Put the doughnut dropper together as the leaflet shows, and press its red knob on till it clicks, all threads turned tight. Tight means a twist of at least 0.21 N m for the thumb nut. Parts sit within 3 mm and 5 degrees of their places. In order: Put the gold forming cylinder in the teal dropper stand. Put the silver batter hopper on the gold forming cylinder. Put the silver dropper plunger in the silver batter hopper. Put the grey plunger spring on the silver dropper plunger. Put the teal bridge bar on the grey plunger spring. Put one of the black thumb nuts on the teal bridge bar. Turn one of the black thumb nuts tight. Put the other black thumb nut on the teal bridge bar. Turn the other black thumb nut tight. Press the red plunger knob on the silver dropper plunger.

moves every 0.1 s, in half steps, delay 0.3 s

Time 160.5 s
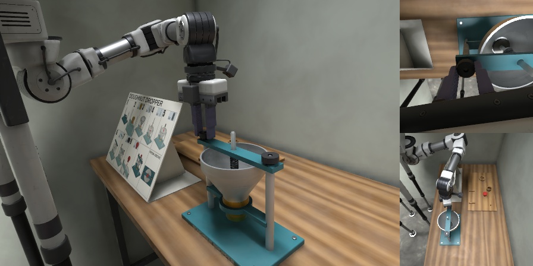C517 R497547391500600500564501423029e462484474

R508500498497608498500
R508500495498608496500
R505500496498610496500
R505500496497610498500e505528499
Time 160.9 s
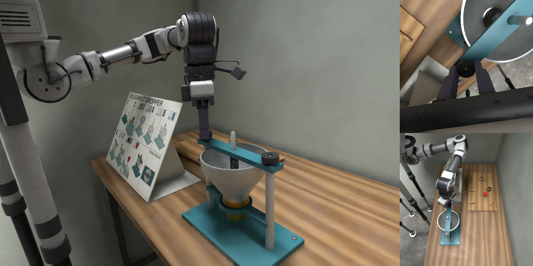C517 R497547391499600501490501400029e463491475

R505500496498608499500
R505500496498608499500
R503500495497610498500
R503500495497610498500
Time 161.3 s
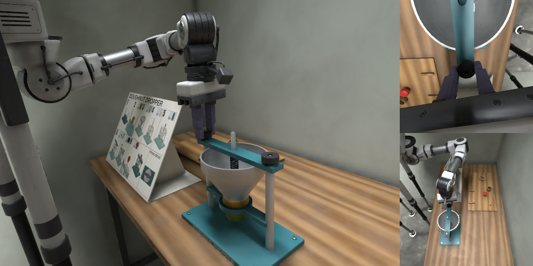C517 R498547391500600501423500436028e464495475

R503500495498610499500
R503500495498608499500e505528499
R501500494497608501500
R501500494497610501500e500498500
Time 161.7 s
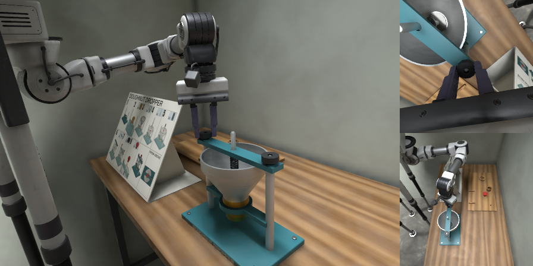C517 R498547392500600501400500508028e465499475

R501500494498610499500e497482501
R500500496498610499500
R500500496498610499500
R500500496498608499500
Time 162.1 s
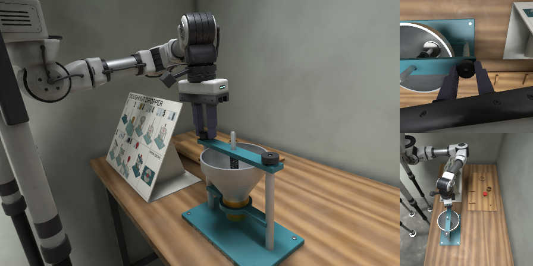C517 R498547391500600500435500576028e465502475

R500500496498608499500
R499500497498610499500e497486501
R499500497498600499500
R501500498498562499500e497488501
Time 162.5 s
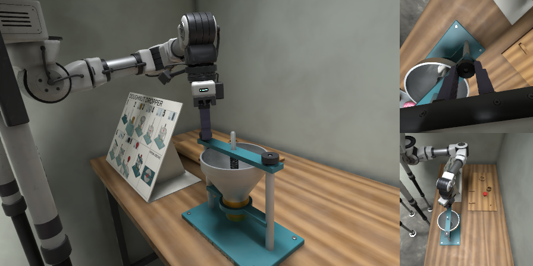C517 R498547391500600501507499600028e466503474

R501500498
hold
hold
R501500498499500502512
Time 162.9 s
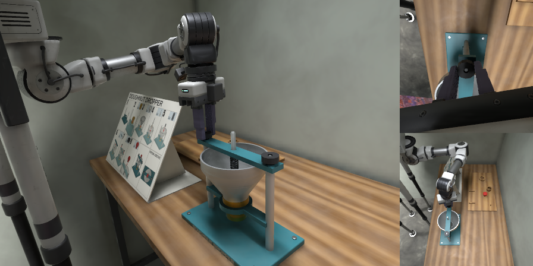C517 R498547391501600501566499575028e465501475

hold
hold
R500500500498500499500
R500500500498490499500
R500500500500452500500
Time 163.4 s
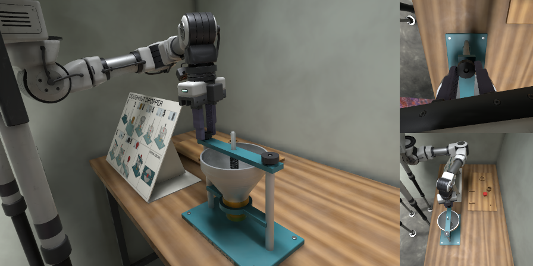C517 R498547391500600501568500574036e465500474

R500500500500414500500
R500500500500396500500
R499500502500394500500
R500500500499392502500
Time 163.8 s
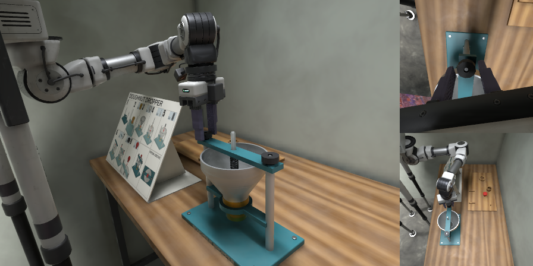C517 R498547391500600500557500582040e465500475

R498500499499392502500
R500500500500392500500
R500500500500394500500
R500500500500394500500e497482498
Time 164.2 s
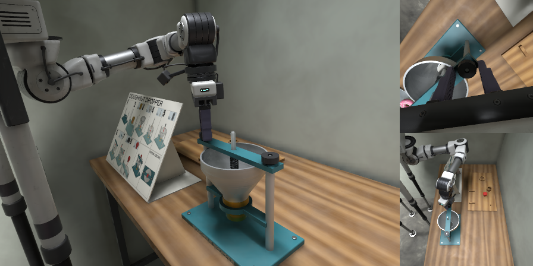C517 R498547391501600500484500599040e464495475

R500500500499392502500
R500500500499392502500
R500498500500392500500
R500500500500394500500
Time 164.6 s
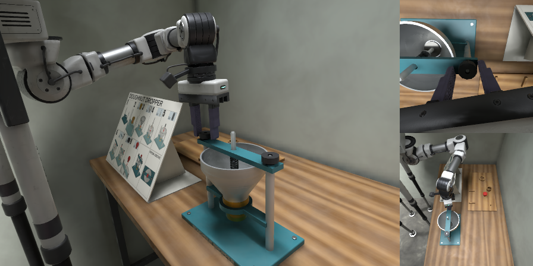C517 R498548391501600500419501559040e463490475

R498500499500394500500
R500500500500392500500
R500500500500392500500
R500500500499394502500e502506501
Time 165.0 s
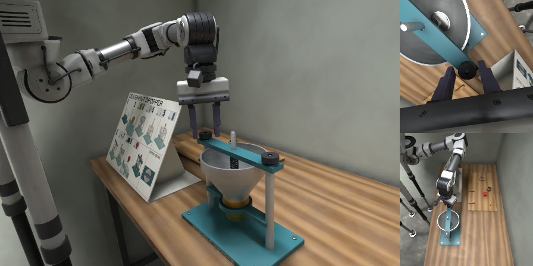C517 R498547391501600500401501484040e462485474

R500500500499394502500
R500500500500392500500e498494499
R500498500502392501500e502506501
R500500500500392500500
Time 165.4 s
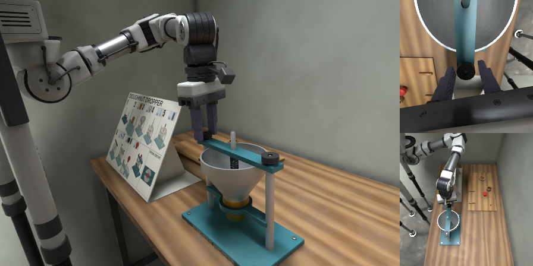C517 R498547391500600500441500420040e461481473

R500502500500392500500e497488498
R500500500500394500500e502504501
R500498500500394500500e502506501
R500500500500392500500
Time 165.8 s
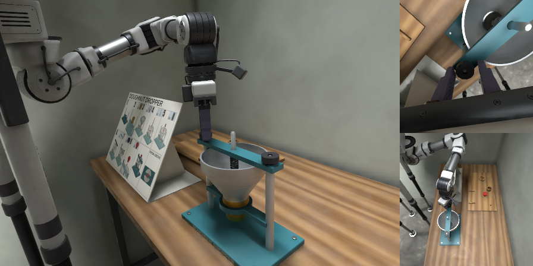C517 R498547391500600500515500401040e461481473

R500500500502392501500e501500498
R500500500502392501500e504510500
R500502500499402502500
R500500500500440500500
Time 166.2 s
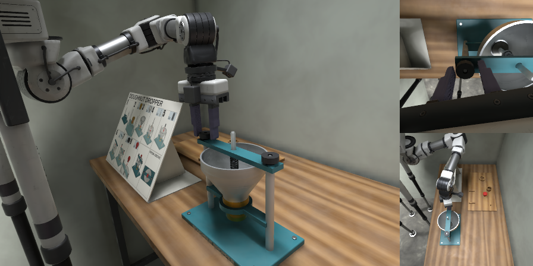C517 R498548391501600500580499440040e460479473

hold
R500500500500498500500
hold
R500500500500500500460
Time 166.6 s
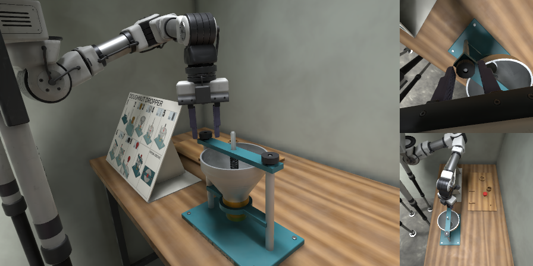C517 R498547391500600500600500501040e461479473

hold
hold
hold
hold
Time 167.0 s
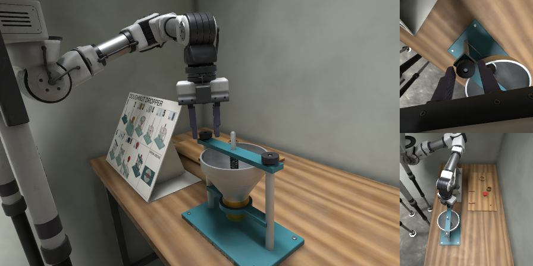C517 R498547391500600500600500502040e460479473

hold
R502500501500510500500
R502500501500550500500
R502500501498588499500
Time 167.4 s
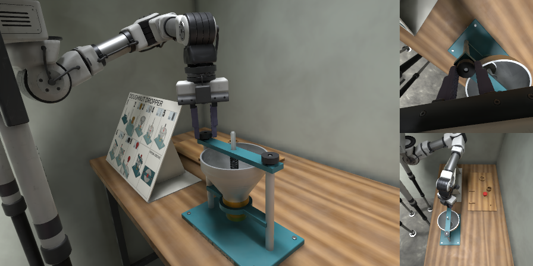C517 R498547391500600500600500502029e461479473

R502500501498606499500
R503500499498610499500
R504500500498610499500
R504500500498610499500
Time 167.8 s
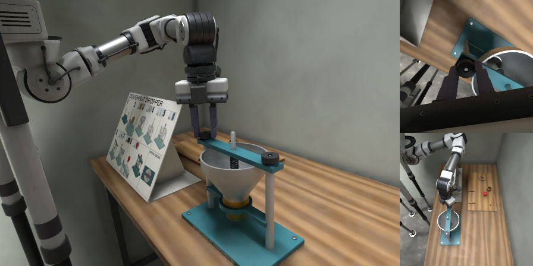C517 R498547391500600500595500469029e461481473

R504500500499610497500e507534504
R505500499499612497500
R505500499499612497500
R507500497498610499500
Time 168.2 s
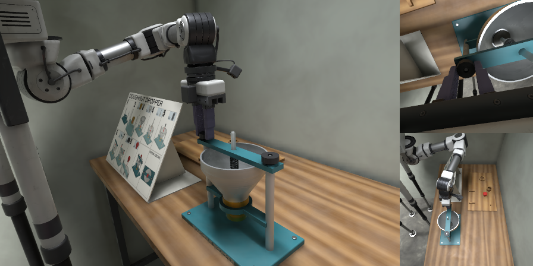C517 R497547391499600500545500411029e462487475

R507500497497610498500
R507500497497610498500
R505500496497610498500
R506500494497610498500
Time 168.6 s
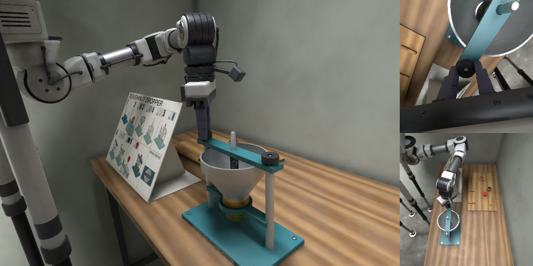C517 R497548391499600501468501405029e464493475

R506500494497612498500e505528499
R504502493497612501500e507528497
R503502495497610501500e504528500
R503502495497610501500
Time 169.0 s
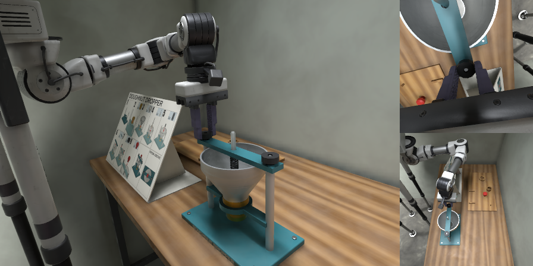C517 R498548392500600501410500456029e464497475

R501500494498612499500
R501500494498612499500e501504498
R501500494497612501500e498484499
R500500496497608501500
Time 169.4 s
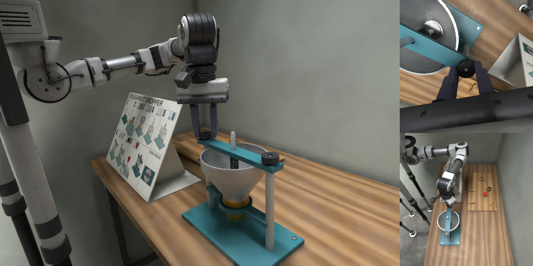C517 R498548392500600501406500533029e465502475

R499500495498598499500
R499500495498588499500
R498500496497574501500
R499500497497558501500
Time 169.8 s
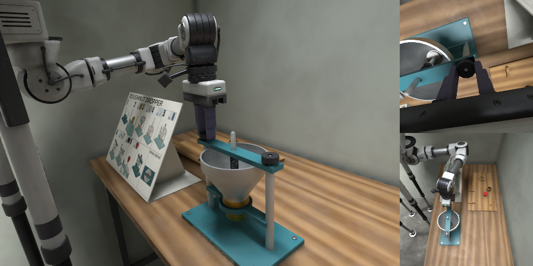C517 R498548391500600501458499591029e465501475

R501500498498534499500
hold
R499500497500504500500
hold
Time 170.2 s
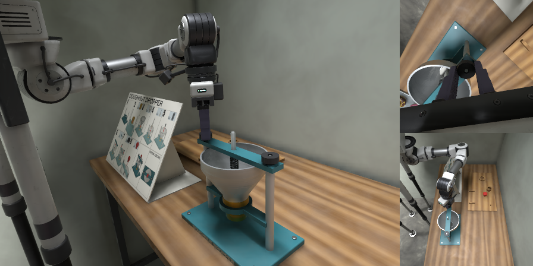C517 R498548391500600500509500600029e466503475

R499500497500506500500
R501500498500520500500
R501500498500530500500
R501500498500522500500
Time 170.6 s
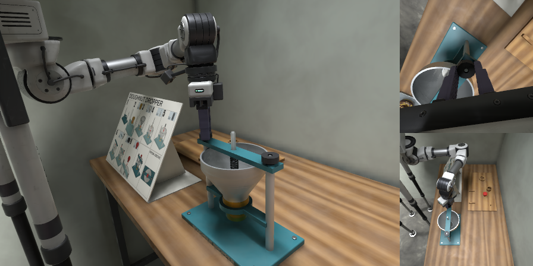C517 R498548391500600500514500599028e466503475

hold
hold
R498500499498504499532
hold
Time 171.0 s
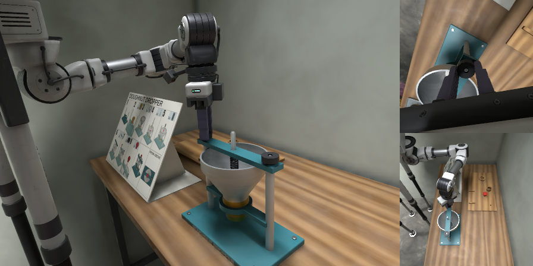C517 R498548391500600500527500596028e466503474

hold
hold
hold
hold
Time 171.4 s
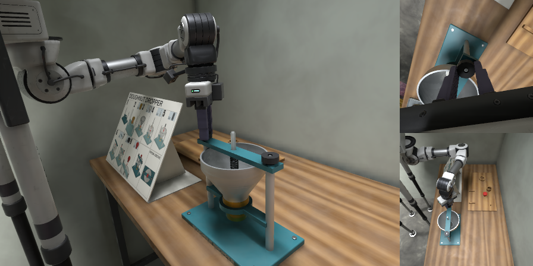C517 R498548391501600500528500596028e466504475

hold
hold
hold
hold
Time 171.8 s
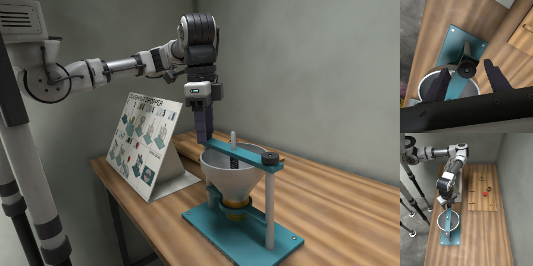C517 R498548391501600500529500596060e466504475

R500478500502498501500e498470499
R500456500502496501500e495442497
R501444503501488503500e493440496
R501446505500478504500
R505446515500464507500e488454500
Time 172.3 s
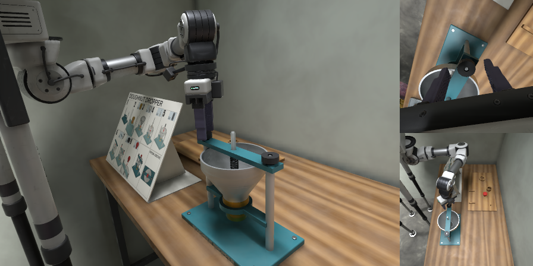C517 R498545391500600500528500596060e465502475

R505446522502452508500e477434503
R507448530501440510500e472436508
R510452534498434511500e471456513
R513460541497432512500
